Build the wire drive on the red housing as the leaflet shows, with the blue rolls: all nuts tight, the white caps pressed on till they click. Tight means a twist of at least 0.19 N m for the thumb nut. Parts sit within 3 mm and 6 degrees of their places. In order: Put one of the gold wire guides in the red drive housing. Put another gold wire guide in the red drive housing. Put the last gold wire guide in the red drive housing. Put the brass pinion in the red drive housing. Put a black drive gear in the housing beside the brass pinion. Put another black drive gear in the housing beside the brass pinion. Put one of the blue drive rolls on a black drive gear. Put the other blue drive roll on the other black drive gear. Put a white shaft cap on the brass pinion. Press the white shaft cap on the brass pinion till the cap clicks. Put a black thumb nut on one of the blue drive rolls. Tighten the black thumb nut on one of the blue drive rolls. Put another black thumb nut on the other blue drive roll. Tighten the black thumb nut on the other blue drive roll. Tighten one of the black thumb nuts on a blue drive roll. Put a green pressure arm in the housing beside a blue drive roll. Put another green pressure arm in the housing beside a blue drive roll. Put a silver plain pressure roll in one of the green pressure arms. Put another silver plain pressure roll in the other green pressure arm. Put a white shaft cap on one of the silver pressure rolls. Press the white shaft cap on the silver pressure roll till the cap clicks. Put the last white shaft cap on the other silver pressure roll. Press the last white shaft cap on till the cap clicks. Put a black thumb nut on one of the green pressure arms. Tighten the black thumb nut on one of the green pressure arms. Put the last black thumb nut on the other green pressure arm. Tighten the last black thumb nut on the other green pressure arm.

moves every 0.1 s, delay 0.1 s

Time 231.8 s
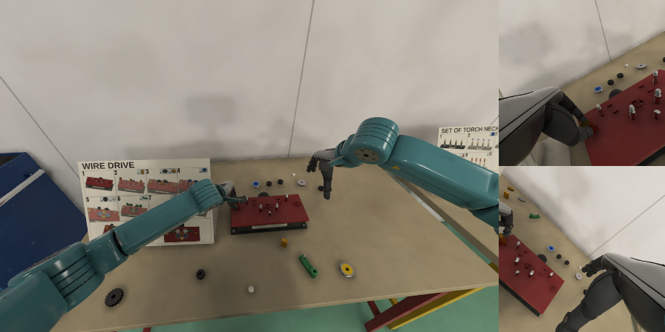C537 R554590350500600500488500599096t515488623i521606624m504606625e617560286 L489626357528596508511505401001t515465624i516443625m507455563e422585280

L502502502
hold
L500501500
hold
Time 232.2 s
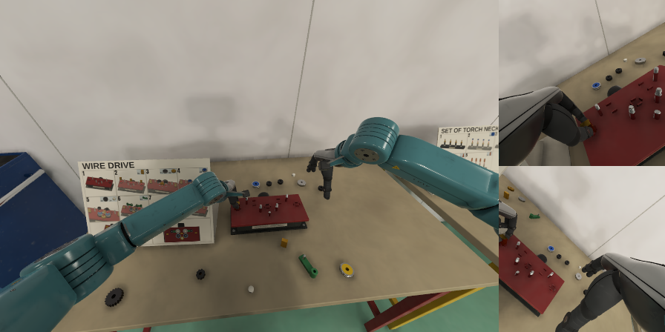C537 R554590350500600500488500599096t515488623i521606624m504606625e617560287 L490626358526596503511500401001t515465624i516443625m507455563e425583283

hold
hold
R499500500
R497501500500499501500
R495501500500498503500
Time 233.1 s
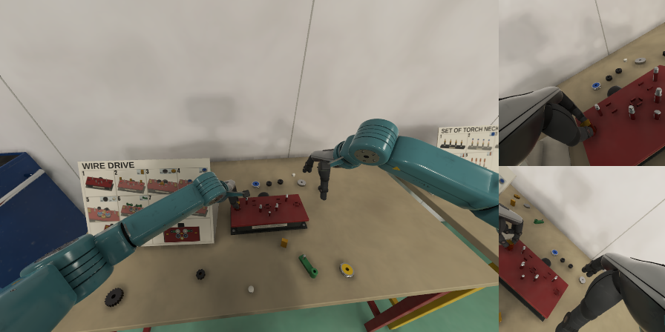C537 R550591350494600500484499599096t515488623i521606624m504606625e617559286 L490626358526596503511500401001t515465624i516443625m507455563e425583283

R482502496500493511500e504497496
R480501495500493513500e505497495
R479500494500493514500e505497495
R478497493500493516500e506496494
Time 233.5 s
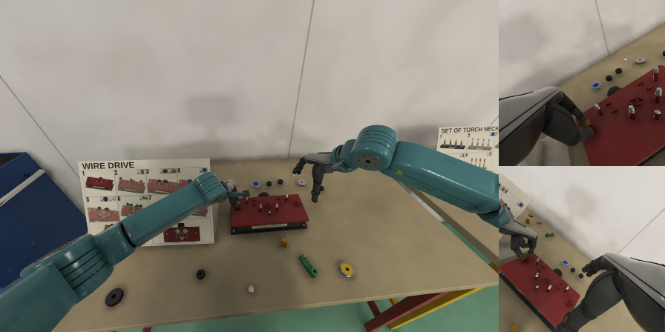C537 R542592348480598499475496597096t515488623i521606624m504606625e619558285 L490626358526596503511500401001t515465624i516443625m507455563e425583283

R477495492500493518500e507497493
R477492492500494520500e507497493
R477489491500495523500e506496493
R477485490498497526500e506497492
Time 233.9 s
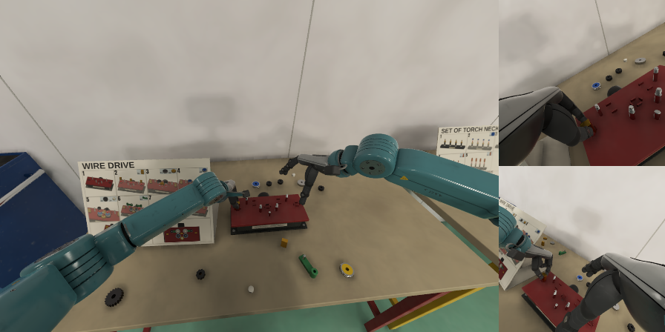C537 R532589345456590496468489594096t515488623i521606624m504606625e621557282 L490626358526596503511500401001t515465624i516443625m507455563e425583283

R477481489495499529500e505499493
R476477490491501533500e504500495
R477472492487503538500e502505496
R480467495482506543500e500507498
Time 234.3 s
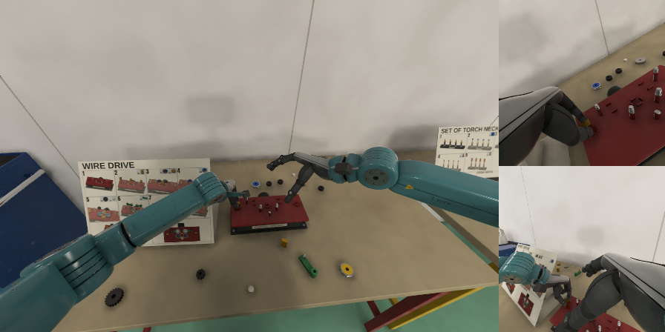C537 R521581340424564489472483594096t515488623i521606624m504606625e623556280 L490626358526596503511500401001t515465624i516443625m507455563e425583283

R487464500478508546500e499509498
R497465508474511547500e497510500
R510470518472514548500e497510500
R522479525471517548500e497512499
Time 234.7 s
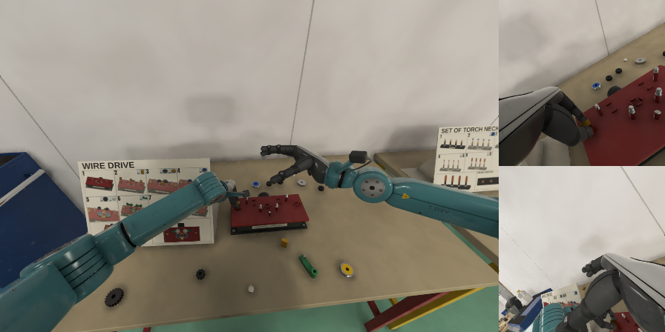C537 R515564340401503489489501599096t515488623i521606624m504606625e623559279 L490626358526596503511500401001t515465624i516443625m507455563e425583283

R534489531470520549500e496514499
R544498535466522552500e495514500
R547504534461520560500e492515503
R541505528461515565500e490515506
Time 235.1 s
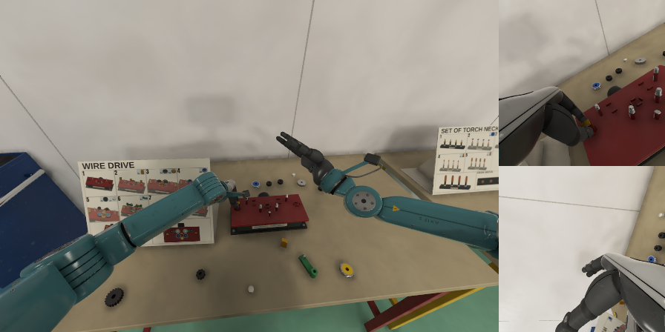C537 R529556354424441528500543590096t515488623i521606624m504606625e621564279 L490626358526596503511500401001t515465624i516443625m507455563e425583283

R529505520464509567500e488515508
R518506514468504566500e487514508
R510509509471502564500e487513507
R506514505472503562500e488512506
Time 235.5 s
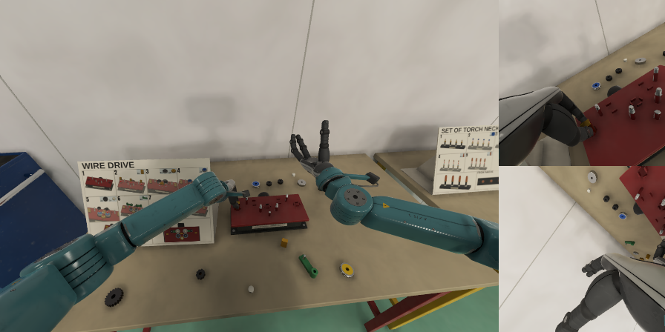C537 R545558365497431573455566560096t515488623i521606624m504606625e617570281 L490626358526596503511500401001t515465624i516443625m507455563e425583283

R504519503473505559500e489510506
R504523502473507555500e492505506
R506526500474509551500e496501504
R508527499474512547500e499496504
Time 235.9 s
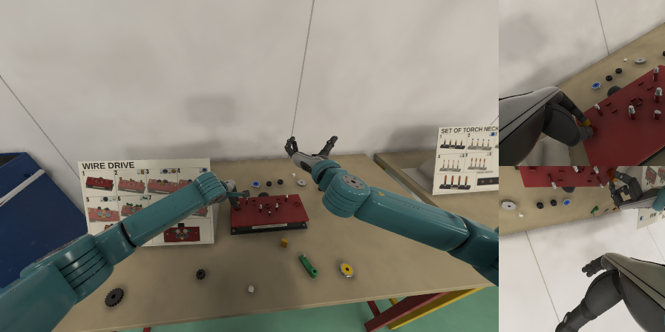C537 R549568367542484589415529545096t515488623i521606624m504606625e613574283 L490626358526596503511500401001t515465624i516443625m507455563e425583283

R510526498475515544500e501493504
R510524496476517540500e502490504
R509521493476518537500e503489503
R508517491478519534500e503489503
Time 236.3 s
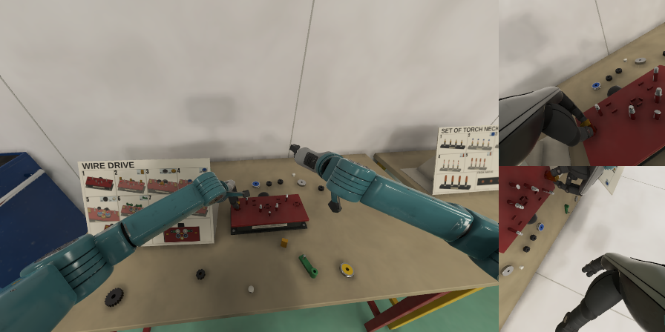C537 R553581366549546574419493558096t515488623i521606624m504606625e613572285 L490626358526596503511500401001t515465624i516443625m507455563e425583283

R505514490480519531500e504490502
R503511489481519528500e503491502
R502507488482518525500e503491502
R502504488484518522500e503492501 Lt502488497i502513495
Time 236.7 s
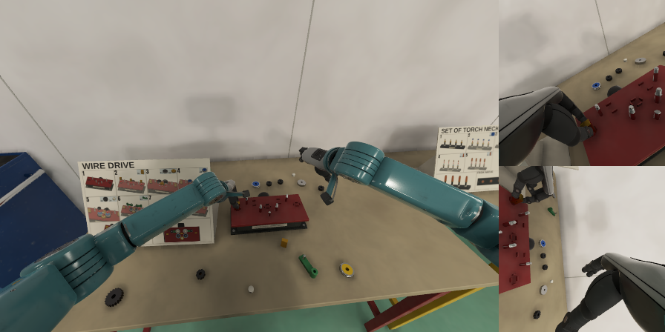C537 R555589360535584542444483581096t515488623i521606624m504606625e614568286 L490626358526596503511500401001t515465624i516443625m507455563e425583283

R501503489486517519500e502493501
R499501490487515517500e502493501
R499501490489513515500e501494501
R499499492491511512500e502495500
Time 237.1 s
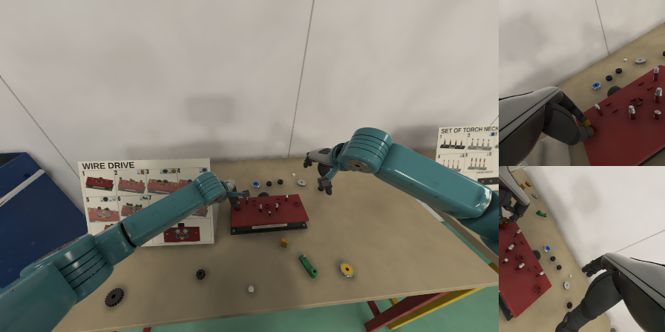C537 R555591354516598516470489595096t515488623i521606624m504606625e615565287 L490626358526596503511500401001t516465624i516443625m507455563e425583283

R499499493492509509500e502496500
R500499495493507507500
R500500496495505505500
R500500498498503503500
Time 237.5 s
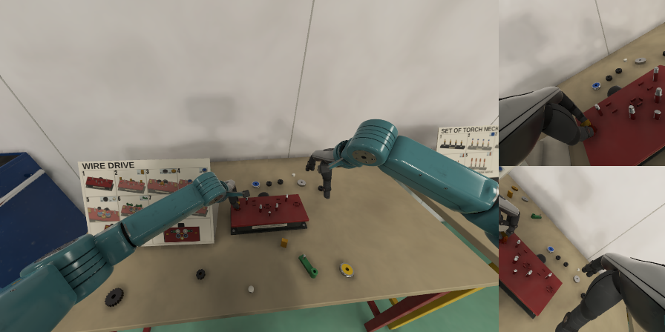C537 R554590351503600502485498599096t515488623i521606624m504606625e615563287 L490626358526596503511500401001t516465624i516443625m507455563e425583283

R500500499499502501500
hold
hold
hold
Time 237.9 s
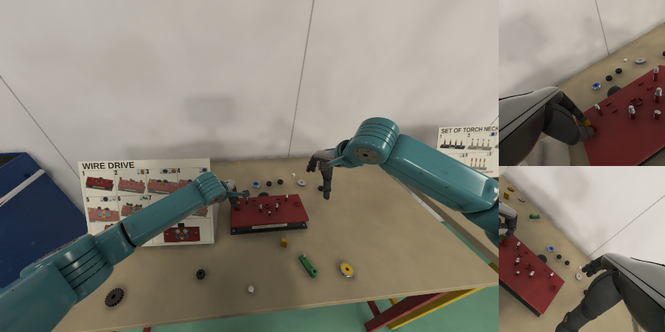C537 R554590350500600500488500599096t515488623i521606624m504606625e615563287 L490626358526596503511500401001t516465624i516443625m507455563e425583283

Ri499500500m500496500
Ri498500500m500476497
Ri496500500m501449480
Ri495500500m502445456
Rm502465456
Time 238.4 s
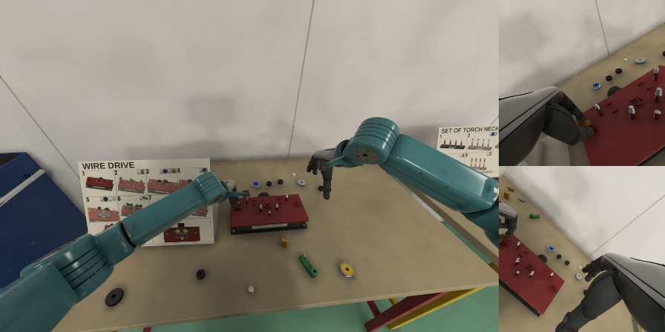C537 R554590350500600500488500599090t515488623i519606624m504580621e615563287 L490626358526596503511500401001t516465624i516443625m507455563e425583283

Rm501487473
hold
Rm500499495
R499500500t500501501i500497501 Lt502489496i502511496
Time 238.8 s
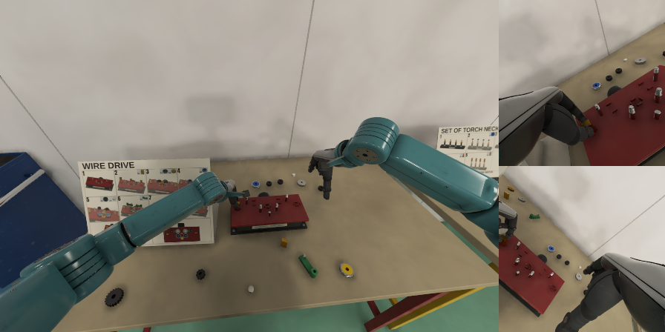C537 R554590350500600500488500599071t515488623i515604624m506544579e615563287 L490626358526596503511500401001t516465624i516443625m507455563e425583283

R494503495500501500500t500507501i500492501 Lt501495499i501505499
R488508489500503500500t500512502i500487501 Lt500501500i500499500
R479516482500507500500t500514501
R472523476500511500500 L500500500t500502500i500499500
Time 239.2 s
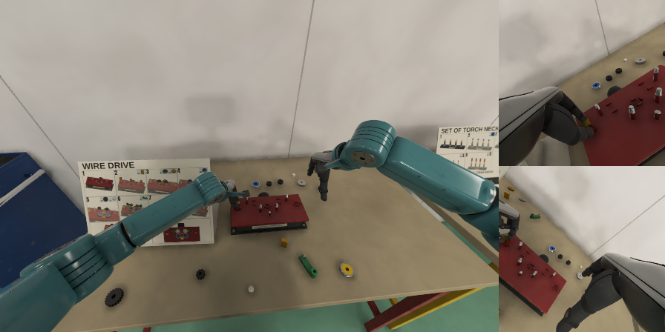C537 R551592348500600500490500599062t515493624i515595627m506544575e614564287 L490626358526596503511500401002t516466625i516442626m507455563e425583283

R468530472500515500500i500494499 L500493501t500502500i500498500
R469536472500517500500t500504498i500490499 L500483500t500505500i499496500m500500501
R473542476500518500500t500509500i500489500e470528507 L496473495500500501500t500503500i499495500m500500502
R479547481500518500500t500512500i500488500e472528502 L491467489500500502500m500501507
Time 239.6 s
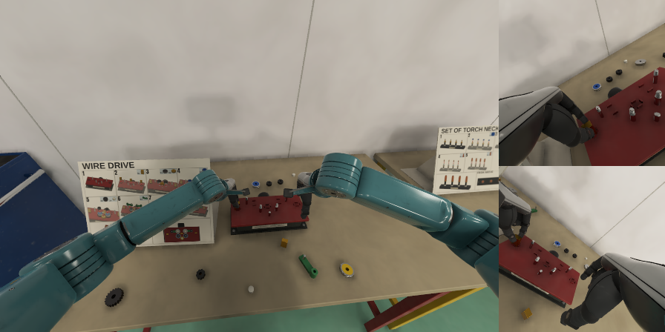C537 R539604337500600500510500600045t515504624i516585626m506544575e605574291 L490623358526596503511500401006t516468625i516440626m507455563e425582283

R485549487500516500500t500512500i500488500e477528497 L482467479500500502500i500498500m500501504
R491548492500513500500t500510500i500489500e482525493 L474472470499500503500m500501507e466491492
R496539496500508500500t500509500i500495500 L467480464499500503500m500500505e462493486
R499527498500504500500t500509500i500497500 L464485463499500504500m499500505e461494482
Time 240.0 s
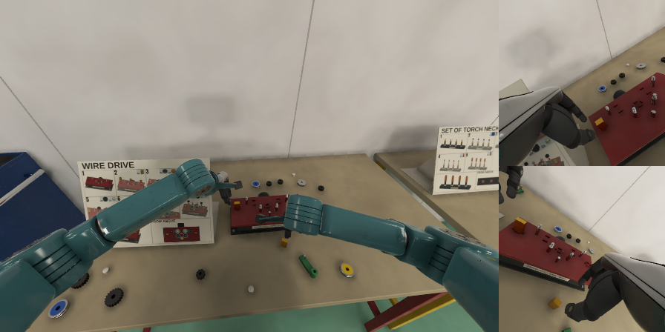C537 R533623331500600500532500595025t515517624i516570625m506544575e595585290 L483610350523597503511501401009t515470625i515436626m507456569e415578282

R500515500t500505499i500492498m500500499 L462491463499500504500e461495478
R500506500t500499500i500499500 L460494464498500504500
R500502500t499500500i499500500 L458496466498500504500m500500501
Rt501511498i501492498m500500499 L457497467499500505500
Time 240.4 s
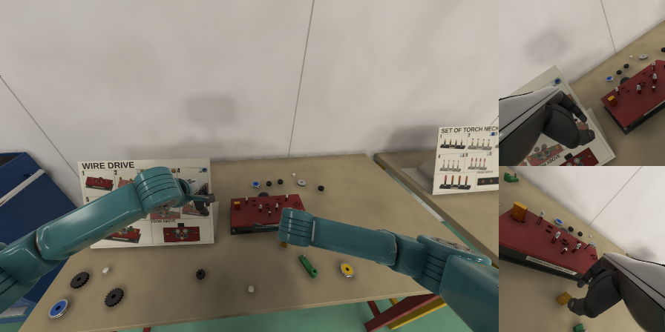C537 R532631331500600500536500593014t515524624i516564625m506544574e594588288 L468606335518598503511501401009t515471625i516436626m506457573e399576273

Rt500501500i500501500m500500501 L455499469499500505500
Rt500501500m500500501 L454501471498500504500
L453502473498500504500
L452502475499500505500
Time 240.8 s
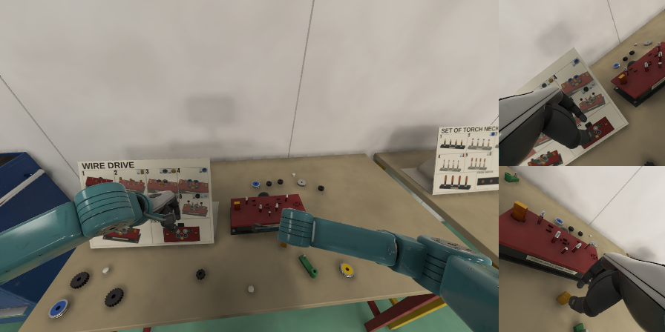C537 R532631331500600500536500593012t515527624i516564625m506544574e594588288 L449605322512599502511501401009t515471625i516436626m506457574e384572258

L451502478499500505500
L450504481499500504500
L449504484499500503500
L448505487499499503500
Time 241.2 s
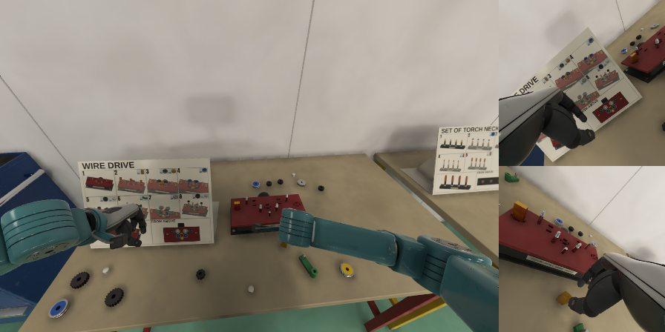C537 R532631331500600500536500593013t515527624i516567625m506544575e594588288 L429606312506600501511500401009t515471625i516436626m506457574e372562239

L449504491499499503500
L453505495499500503500
L463504498500500502500
L473503500
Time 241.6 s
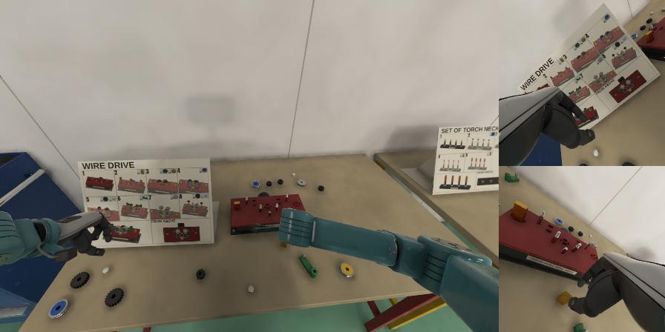C537 R532631331500600500536500593013t515527624i516567625m506544575e594588288 L408608308501600500512499401009t515471625i516436626m506457574e368549224

L485501501
hold
hold
hold
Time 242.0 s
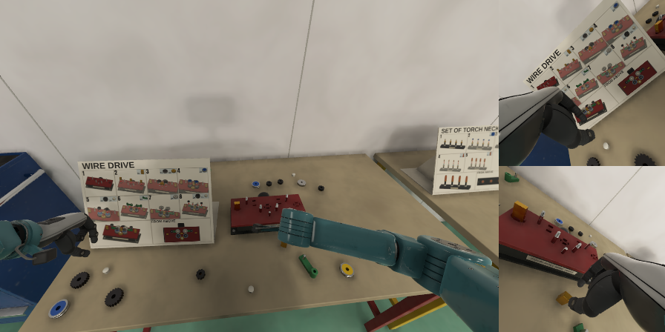C537 R532631331500600500536500593013t515527624i516567625m506544575e594588288 L400609308501600500512500401009t515471625i516436626m506457574e368545220

R499506500500501500500
R499512500500502500500
R499517499500502500500
R500519500
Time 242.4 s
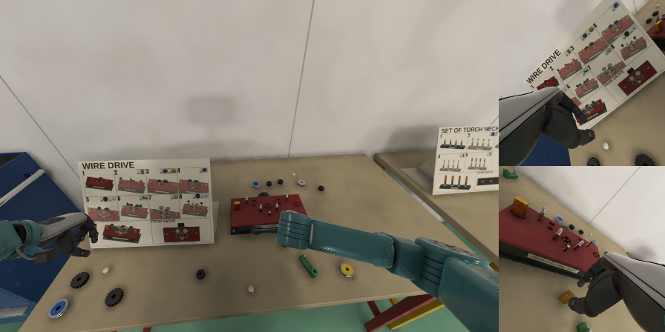C537 R532634331500600500537500593013t515527624i516567625m506544575e594589287 L400609308501600500512500401009t515471625i516436626m506457574e368545220

R500518500
R500513500
R500507500
R500503500
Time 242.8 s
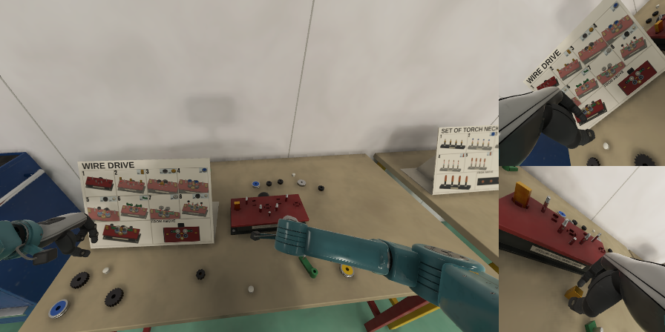C537 R532641331500600500538500593013t515527624i516567625m506544575e593591285 L400609308501600500512500401009t515471625i516436626m506457574e368545221

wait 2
Rt500502500i500499500
Rt500504500i500496500
hold
Rt500504500i500496500
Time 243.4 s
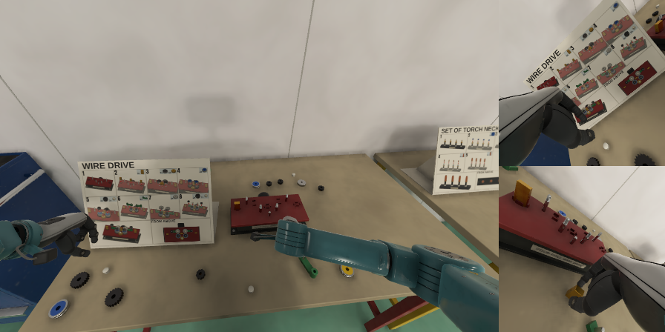C537 R532641331500600500538500593010t515529624i516565625m506544575e593591285 L400609308501600500512500401009t515471625i516436626m506457574e368545221

Rt500503500i500496500
Rt500503500i500496500
Rt500503500i500496500
Rt499503500i500496500
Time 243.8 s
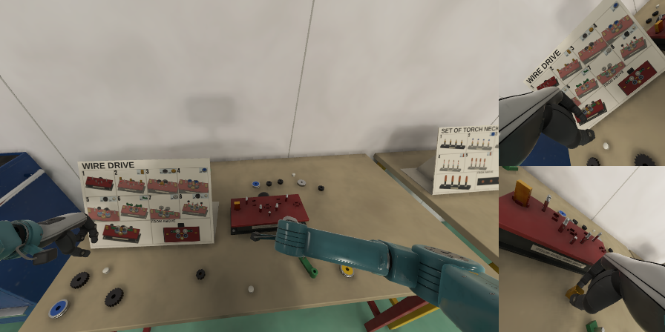C537 R532641331500600500538500593004t516533624i516560625m506544575e593591285 L400609308501600500512500401009t515471625i516436626m506457574e368545221

Rt499503500i500495500
Rt500501500i500498500
Rt501506498i501494497m500500498
Rt502511496i502489495m500500497
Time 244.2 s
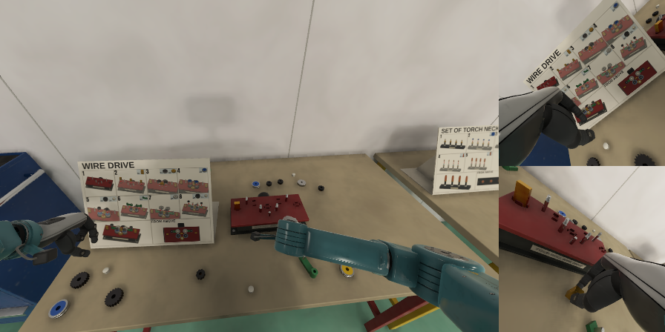C537 R532641331500600500538500593002t515534624i516558626m506544575e593591285 L400609308501600500512500401009t515471625i516436626m506457574e368545221

R500499500t501512496i502488495
R500491500t501512496m500500497
R500481501500499500500m500500497
R502469505500495500500m500500497
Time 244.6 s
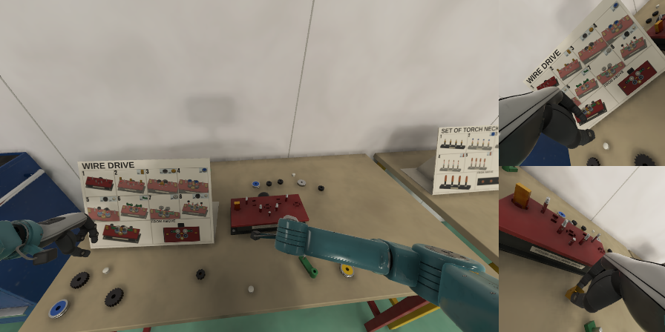C537 R532639331500600500538500593001t515535624i516557625m506544571e593591285 L400609308501600500512500401009t515471625i516436626m506457574e368545220

R505460510500491500500m500500497e512478511
R510459520500486500500
R514465531500484500500m500500497
R519475539500483500500
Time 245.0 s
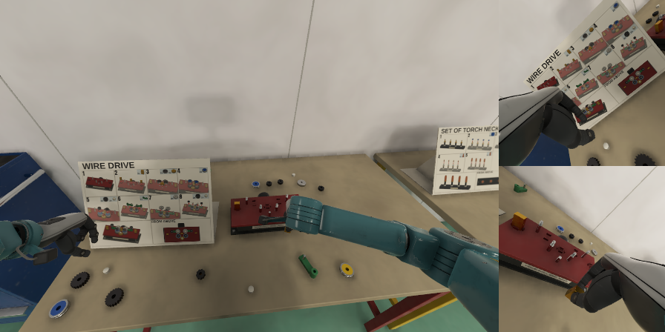C537 R535624337500600500523500597001t515535624i516557625m506544568e598584289 L400609308501600500512500401009t515471625i516436626m506457574e368545221

R521483543500482500500m500500497
R522492545500483500500
R521498544500485500500m500500497
R518504536501489501500
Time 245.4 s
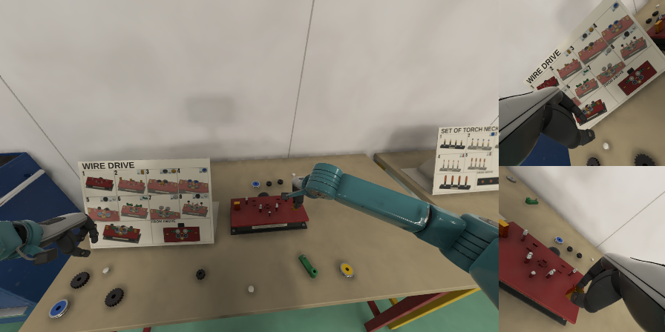C537 R543618355500600500499500600001t515535624i516557625m506544565e605575290 L400609308501600500512500401009t515471625i516436626m506457574e368546221

R513508526501493501500
R507512514 L500500500
R502513505500499500500
R499510500
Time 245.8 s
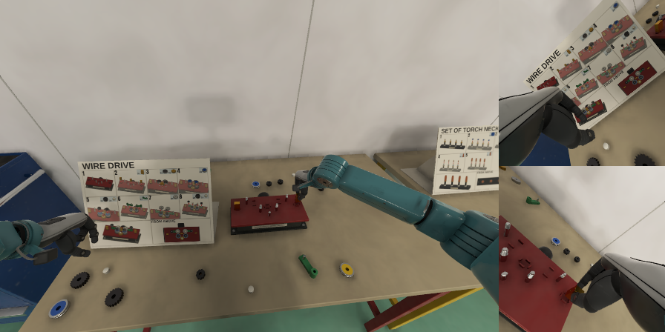C537 R548621364500600500490500600001t515535624i516557625m507544563e605573291 L400609308501600500512500401009t515471625i516436626m506457574e368546221

R500505500
hold
hold
hold
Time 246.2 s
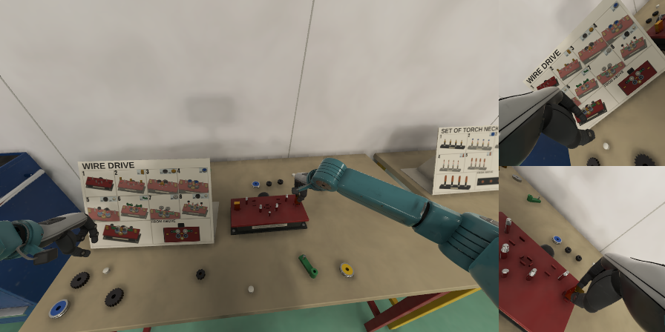C537 R548623364500600500490500599001t515535624i516557625m507544563e605574290 L400609308501600500512500401009t515471625i516436626m506457574e368546221

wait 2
R501500499505501503500
R502501498510502506500e513503488
R502501496512502507500
R502502496512501507500
